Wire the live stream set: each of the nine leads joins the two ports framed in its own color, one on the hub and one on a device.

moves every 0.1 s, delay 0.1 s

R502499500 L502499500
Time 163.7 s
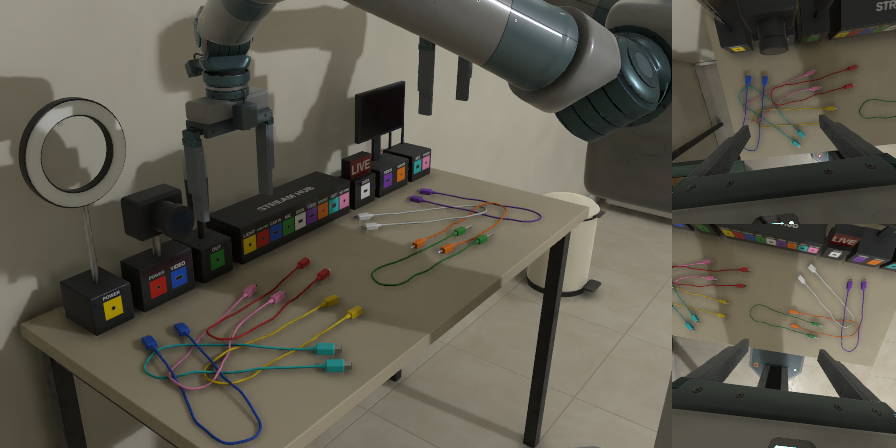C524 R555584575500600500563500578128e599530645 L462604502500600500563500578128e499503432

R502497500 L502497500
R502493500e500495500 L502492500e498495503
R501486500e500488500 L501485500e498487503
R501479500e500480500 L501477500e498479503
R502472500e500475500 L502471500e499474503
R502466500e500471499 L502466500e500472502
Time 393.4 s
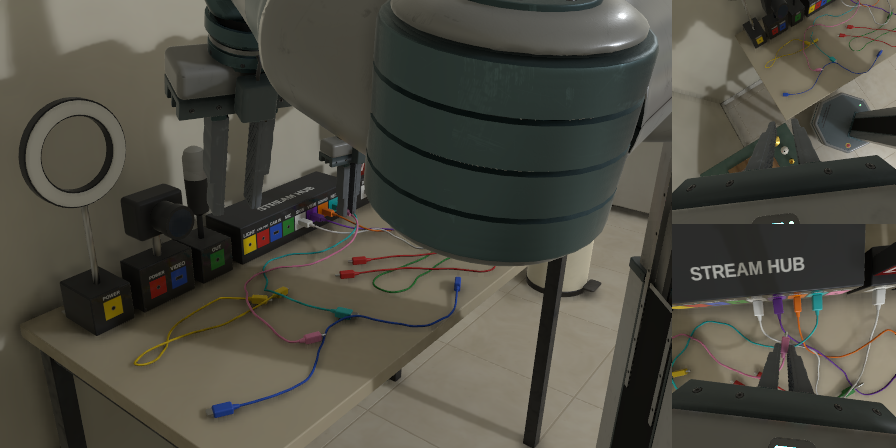C524 R509648599494600506579500562013e581539625 L475568416485594531590500545028e518518318

R521510561501486500500
R512515551500490500500
R502519535
R497518521
R496513509
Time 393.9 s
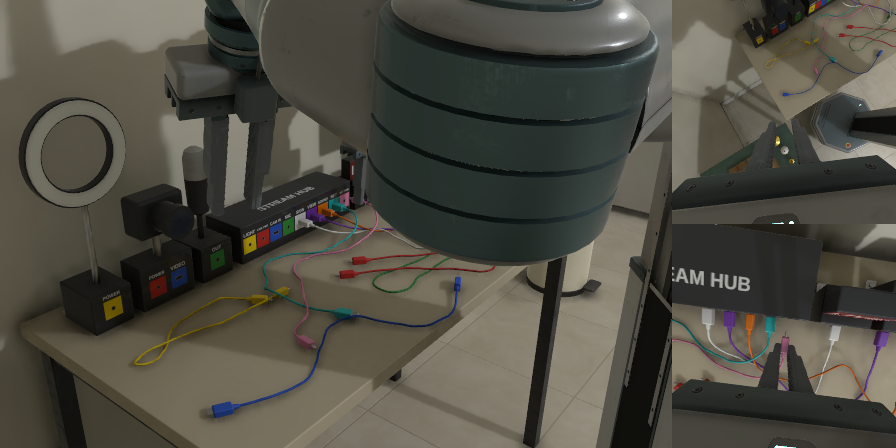C524 R517653624493600505565501576013e583527628 L475568416485594531590500545028e518518318

hold
hold
hold
hold
hold
R501499499500499501500
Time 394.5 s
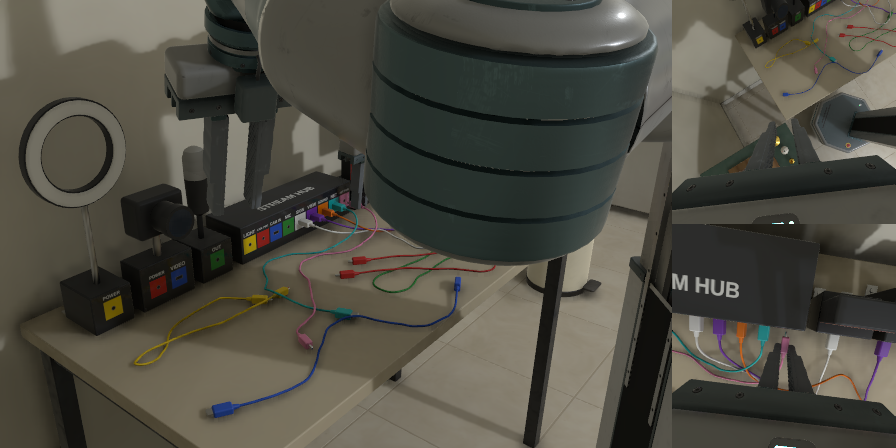C524 R516657626493600505565500576013e583532627 L475568416485594530590500545028e518518318

R501498499
hold
hold
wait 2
R499498500501501500500
R497497501501501499500
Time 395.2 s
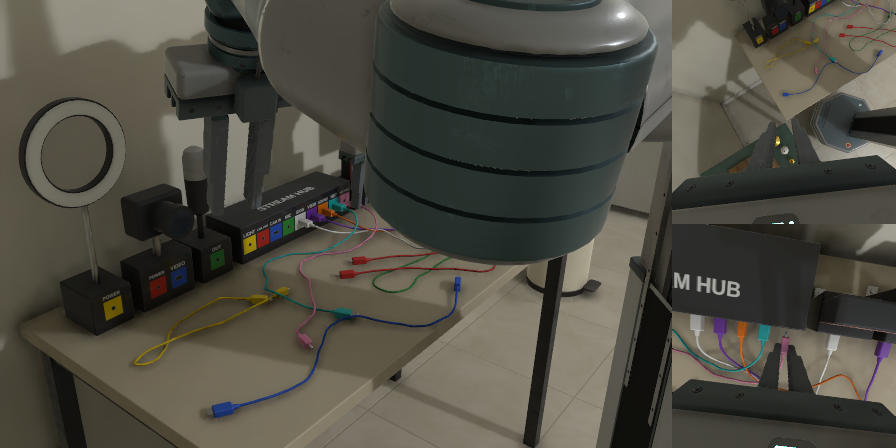C524 R516656626492600505564501577013e583531627 L475568416485594530590500545028e518518318

R496497502
R496497503
R496498504
R495498504
R495498504
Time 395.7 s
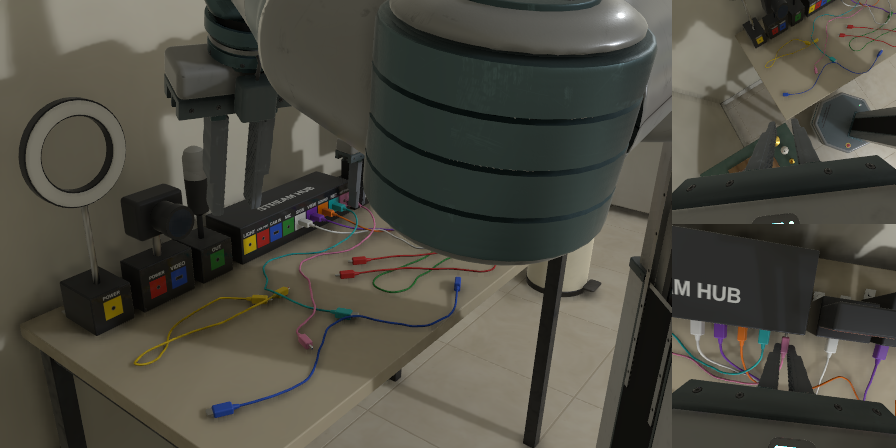C524 R514656627494600506565500576013e583532627 L475568416485594530590500545028e518518318

R495498504
R494498505
R493498506
R492499507
R491499508
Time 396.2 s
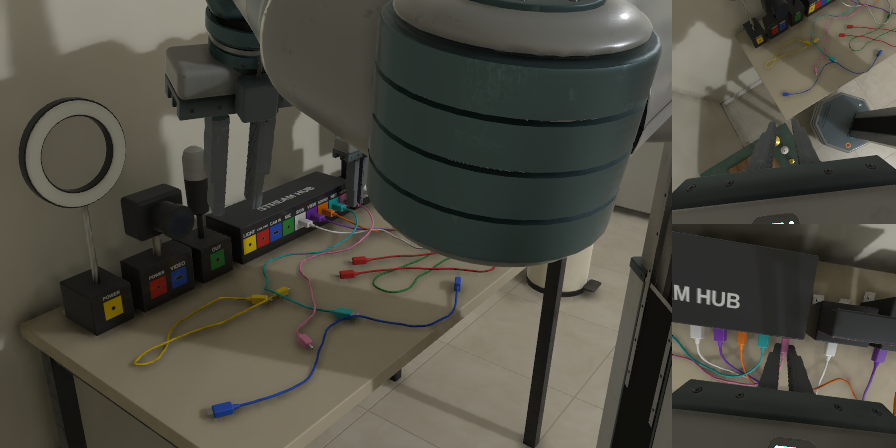C524 R514656628494600505565499576013e582534626 L475568416485594531590500545028e518518318

R490499509
R489499510
R489499510
R488499510
R486499511
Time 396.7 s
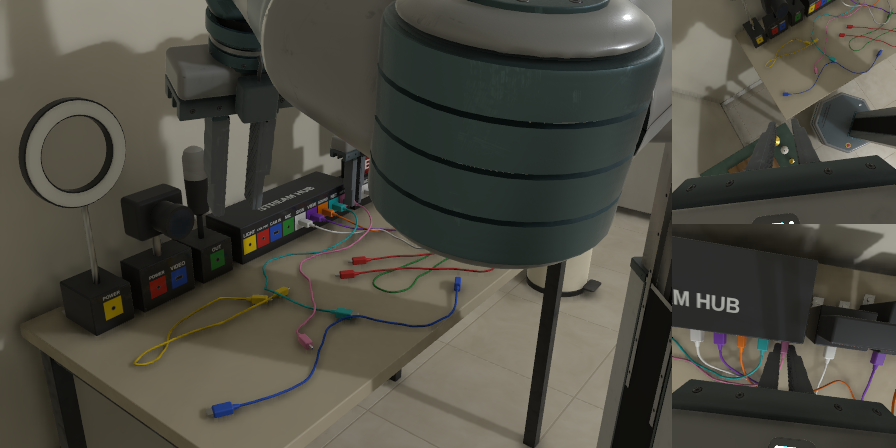C524 R512656629496600505565499576013e582536626 L475568416485594531590500545028e518518318

R485499513
R500501501500500500500
hold
hold
hold
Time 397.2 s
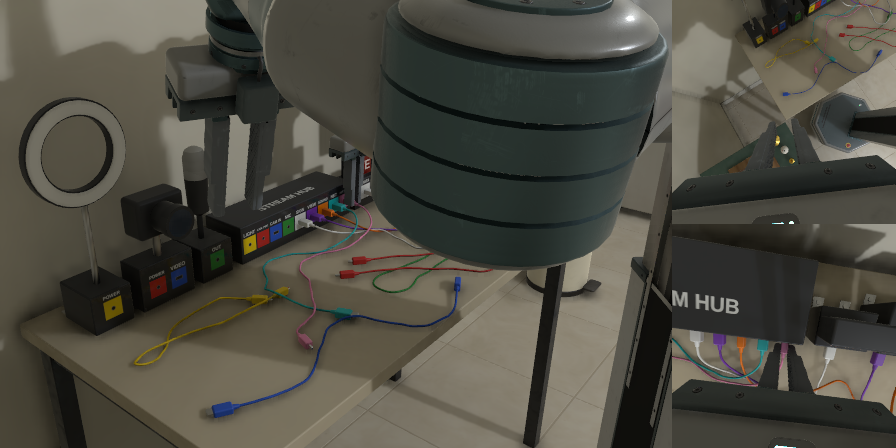C524 R512656629497600504565499576013e581537626 L475568416485594531590500545028e518518318

hold
hold
R499500501500500501510
R500498500500500501509
R501494500
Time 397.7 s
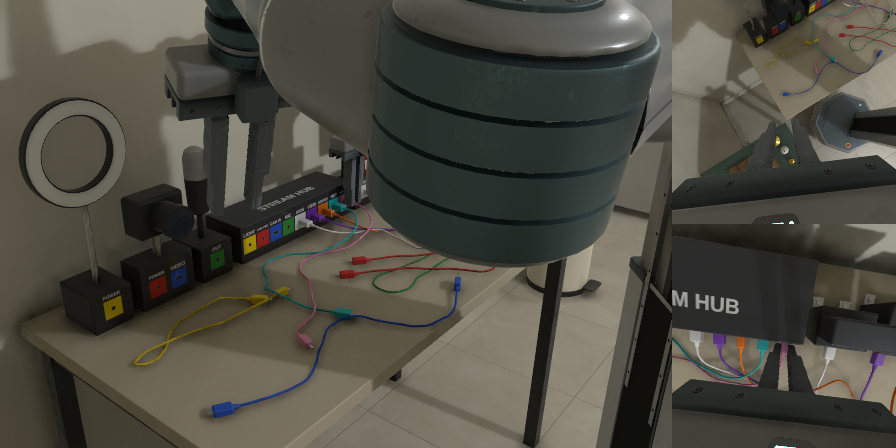C524 R512656629497600504565499576018e581536626 L475568416485594531589500545028e518518318

R502488499
R502481498
R502476496501499501506
R500473486501496501500
R498473474501492502500
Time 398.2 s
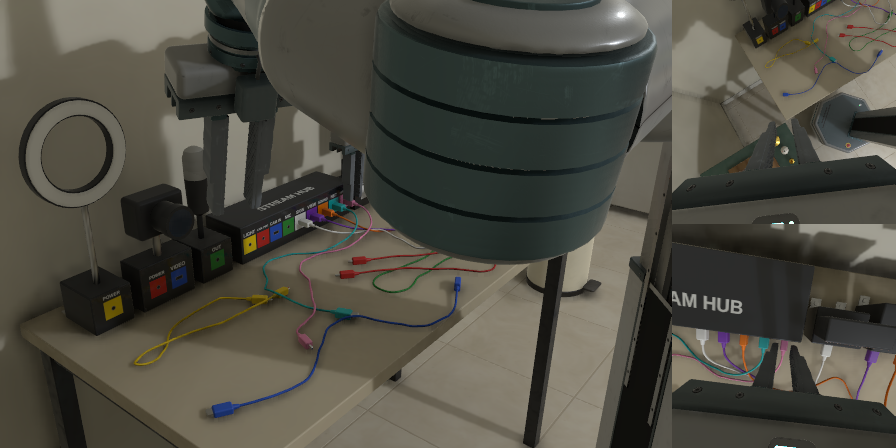C524 R512651629496600504565499576024e582531627 L475568416485594530590500545028e518518318

R494479455502483503500
R492488439503474505500
R489495427504465507500
R488498422503460510500
R488499424502456511500
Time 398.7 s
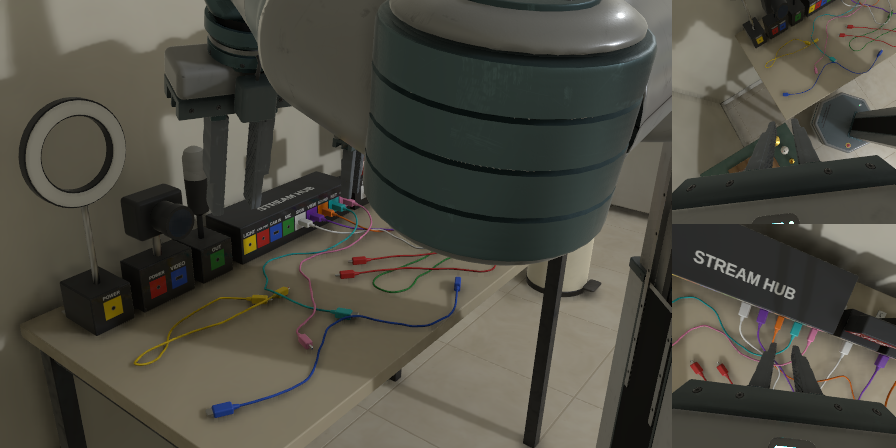C524 R510644611490599506542499591028e582526628 L475568416485594530590500545028e518518318

R489500427501455512500
R489501430500454512500
R490501432498454511500
R490501435497454511500
R490500437495454510500
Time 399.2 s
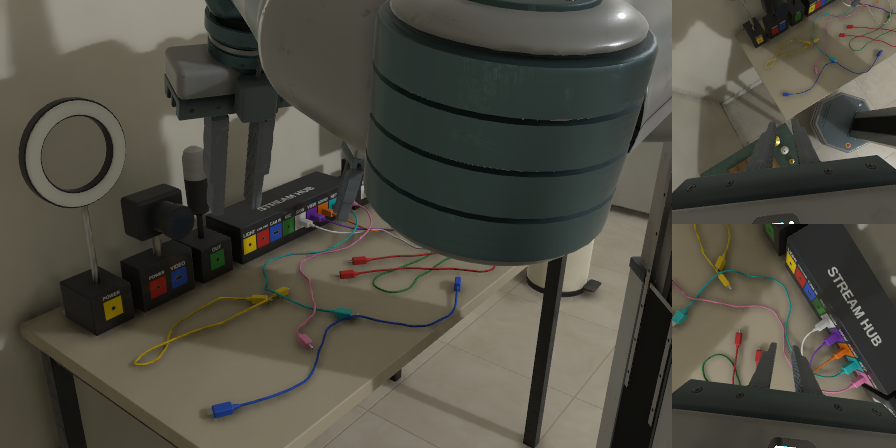C524 R504645580473596495478499598028e582536626 L475568416485594530590500545028e518518318

R491501437494454510500
R490500438493454509500
R490500437491454508500
R490500437491454507500
R490501436490454505500
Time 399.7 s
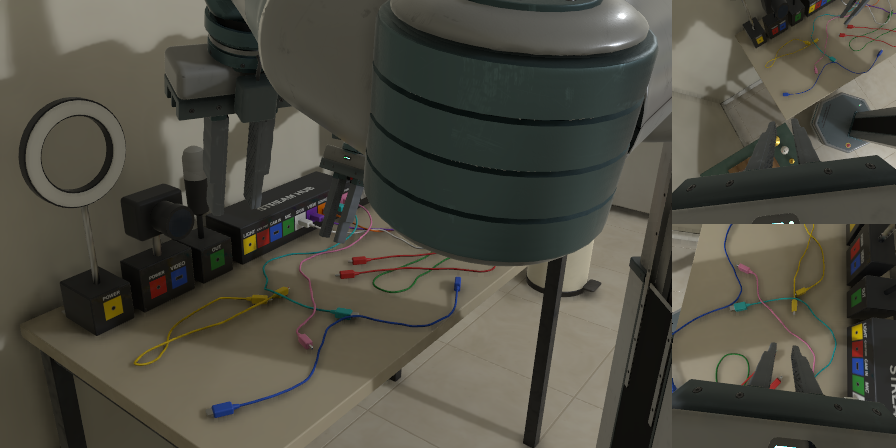C524 R499645554472591468422499563028e577545623 L475568416485594530590500545028e518518318

R490501433490454504500
R489500429489453502500
R489500426488454501500
R488500424489456500500
R489501425490460499500
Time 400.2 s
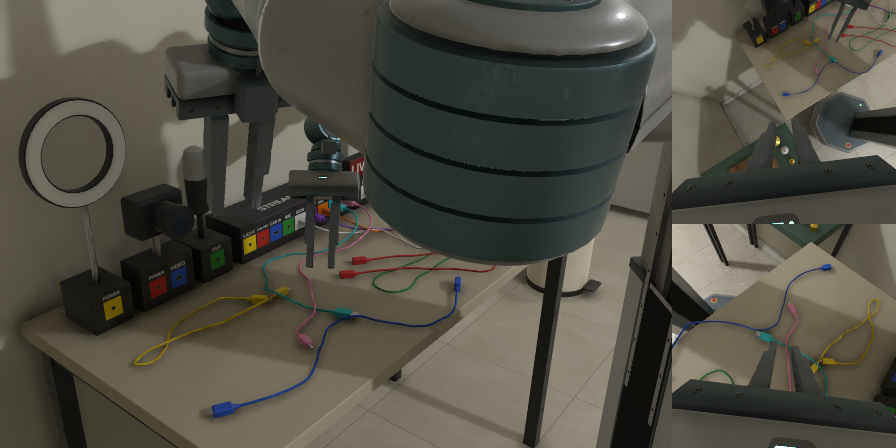C524 R495646529495584446400499508028e559562611 L475568416485594530590500545028e518518318

R490503432493467498500
R492507443495475498500
R495512460497484499500
R497515476
R499512490
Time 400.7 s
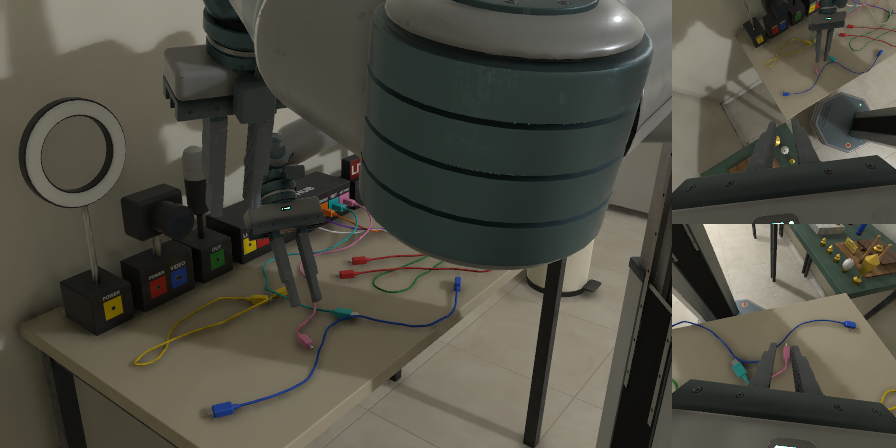C524 R489649499528576441410500457028e537576589 L475568416485594531590500545028e518518318

R500506497
hold
R501500500500500500500
hold
hold
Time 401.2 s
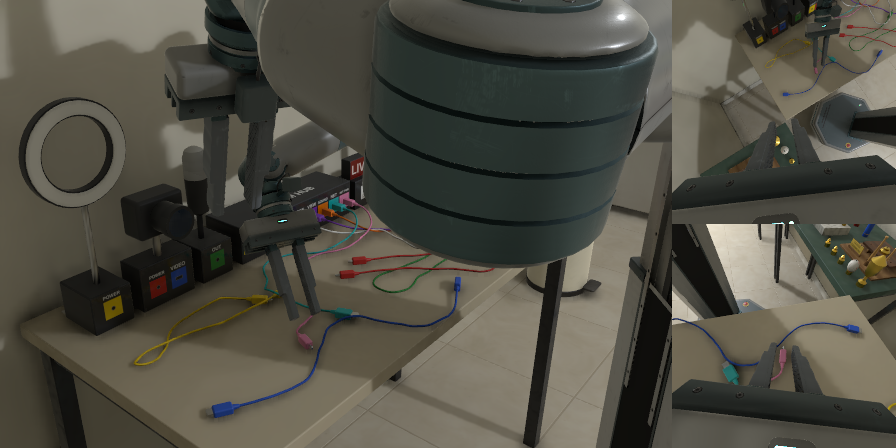C524 R489652497529576441411499455028e535578586 L475568416485594531590500545028e518518318

R500507499500499500495
R500515498500498500500
R501522498500497500500
R501524498
R501521499
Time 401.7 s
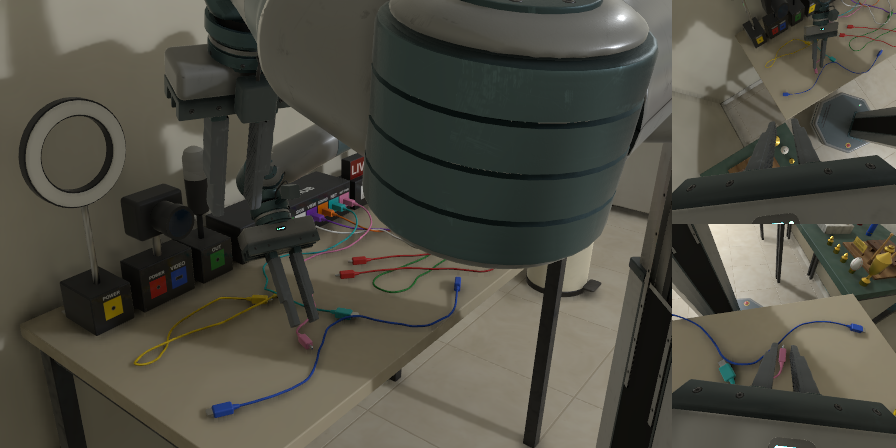C524 R489656496530575442412500453023e534580583 L475568416485594531590500545028e518518318

R501517499
R501511501500500500500
R501507500
R501503500
hold
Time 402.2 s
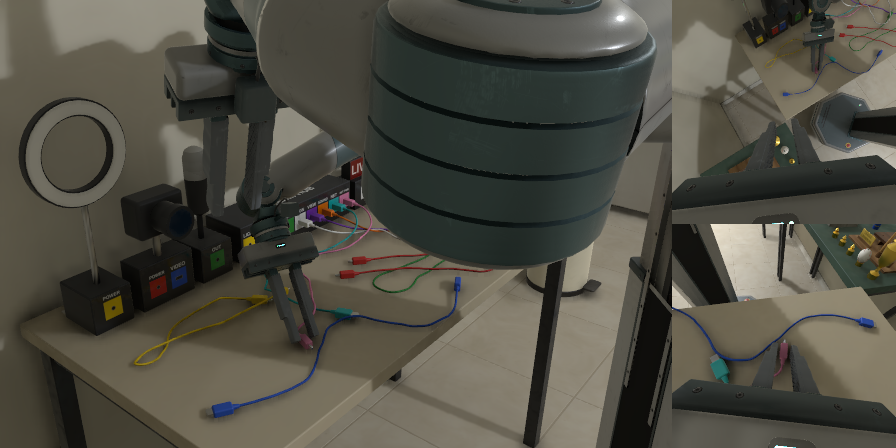C524 R489663496531575442412500452023e534583580 L475568416485594531590500545028e518518318

hold
R501499500500500500477
hold
hold
hold
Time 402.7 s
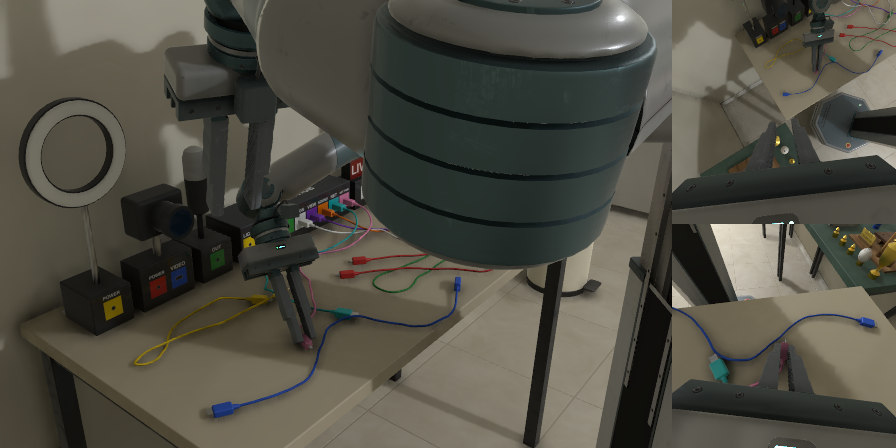C524 R489664495531575442412500452013e534583579 L475568416485594531590500545028e518518318

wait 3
R501499501
hold
R500499502
hold
hold
R501500500
hold
hold
R501488500
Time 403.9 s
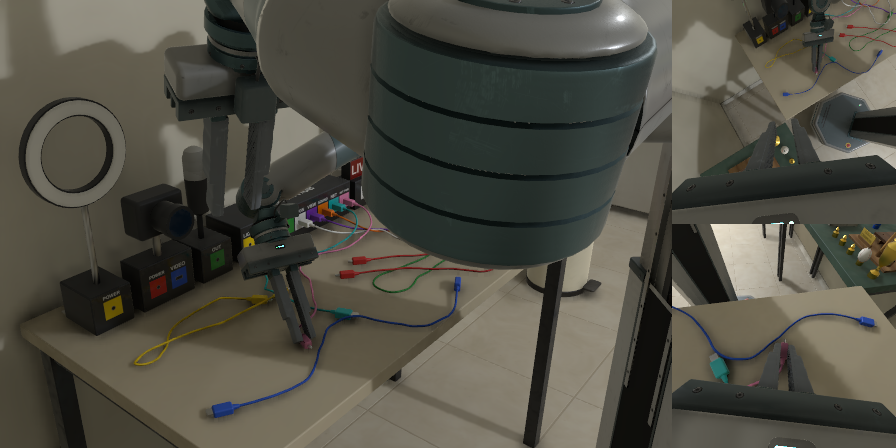C524 R489664496531575442412500452013e534583579 L475568416485594531590500545028e518518318

R502476501
R502460506500502500500
R505451515500504500500e506477531
R510452534500509500500
R516460553499514500500
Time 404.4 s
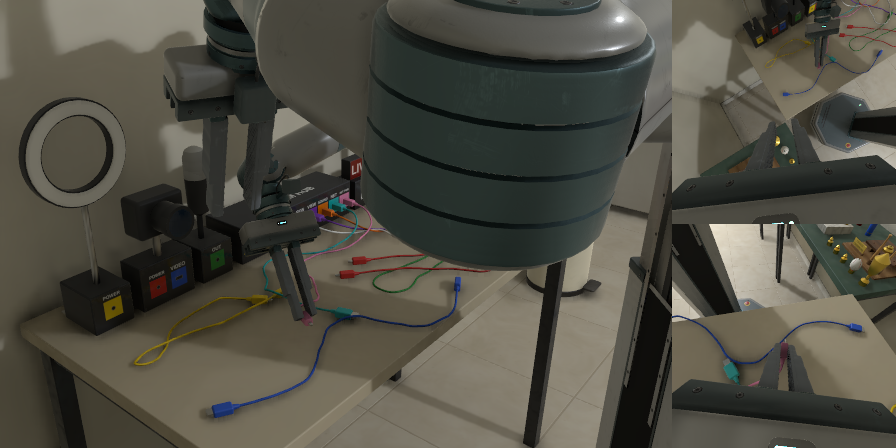C524 R489651499529576442411500455013e535579585 L475568416485594531590500545028e518518318

R522475568499519499500
R524488577499522499500
R525496580499525499500
R524500580499527500500
R524501580499529500500e559446543
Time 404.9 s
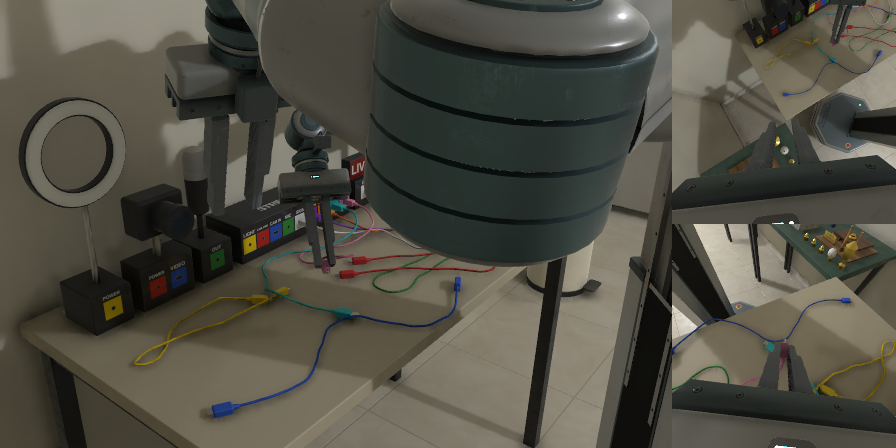C524 R498643527511575435401500483013e557564609 L475568416485594531590500545028e518518318

R524501580500530500500
R524501582500532500500
R523501580500533500500
R521501572500531500500
R518501563501528500500
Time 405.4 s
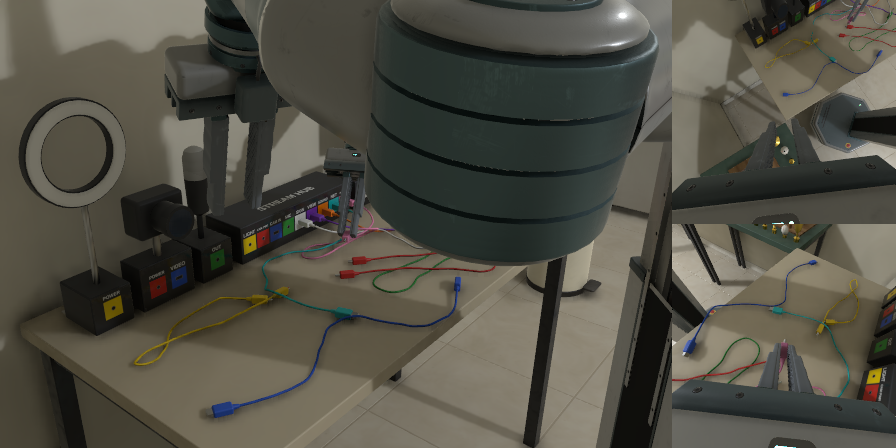C524 R508644561481574436404500528013e580540625 L475568416485594531590500545028e518518318

R516500555501524500500
R513500543501519500500
R510500531500514500500
R507500520500510500500
R506500515500508500500
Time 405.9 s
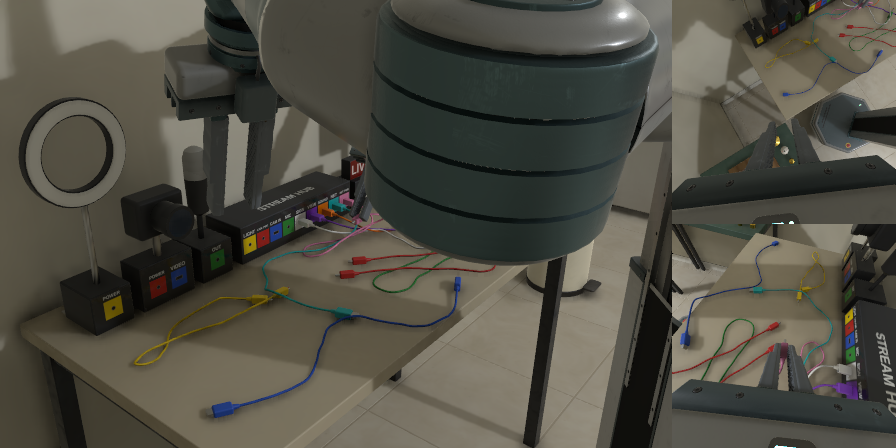C524 R514644581463575445417500555013e586524628 L475568416485594531590500545028e518518318

R505499514500507500500
R505499514500507501500
R506499514500507500500
R507499514500507500500
R506498515500507500500
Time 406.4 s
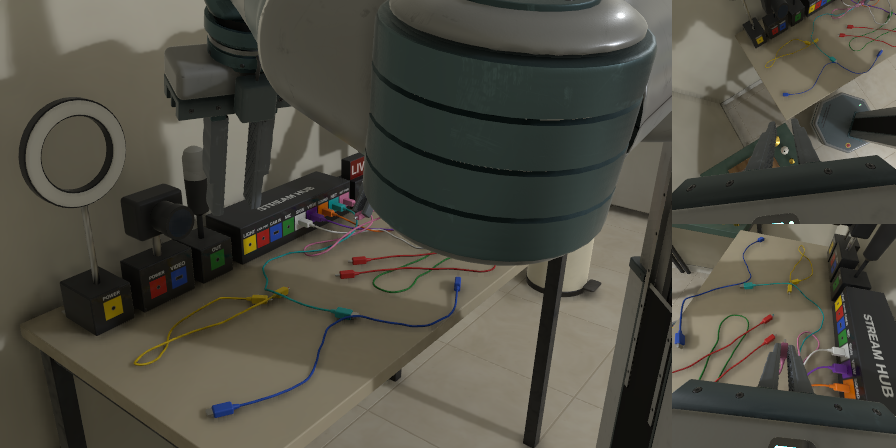C524 R516645587458575449423500564013e590523628 L475568416485594531590500545028e518518318

R506498515500507501500
R506498515500507501500
R509499522500511500500e530507496
R515500536500519500500e549513491
R522500551500525500500e570521483
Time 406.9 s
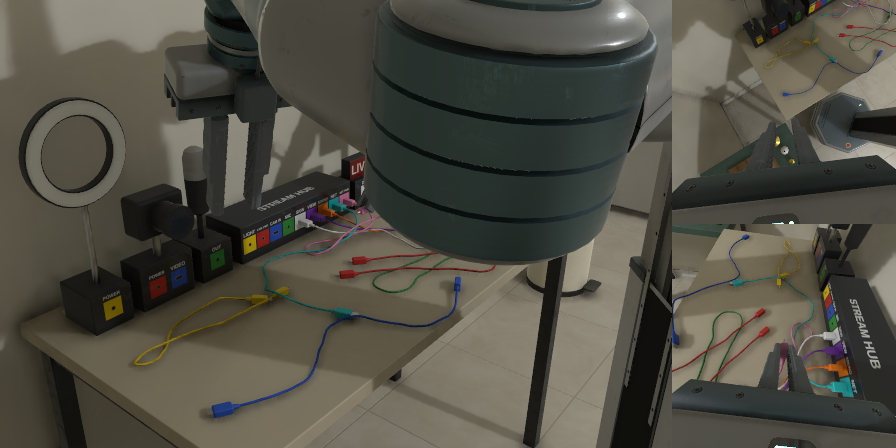C524 R518645595452575454431500573013e598524628 L475568416485594531590500545028e518518318

R530500563501531501500e586530472
R537500570501535501500e589534463
R542501574501538501500e581533459
R546501577500539500500e568529459
R547501578500539500500e553523463
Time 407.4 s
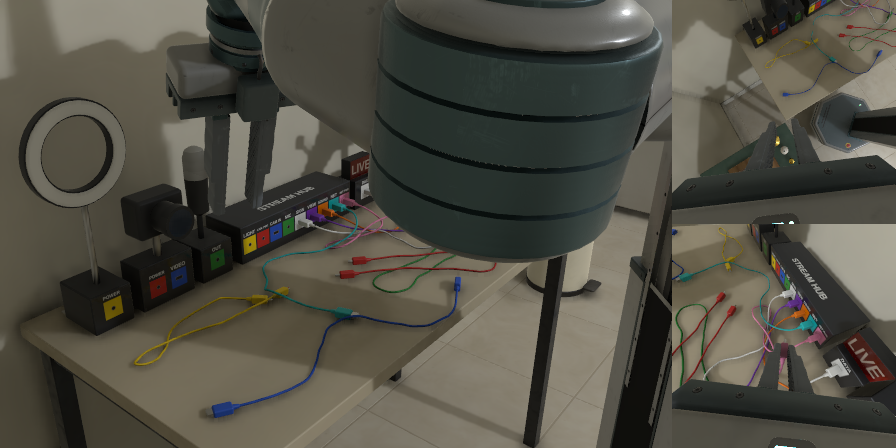C524 R530645619437574477466500594013e630535616 L475568416485594531590500545028e518518318

R548502578500538500500e540516469
R548502578501537500500e528511477
R548502578501536500500e518506485
R548501579501534501500e511508489
R548500579501531501500e506514489
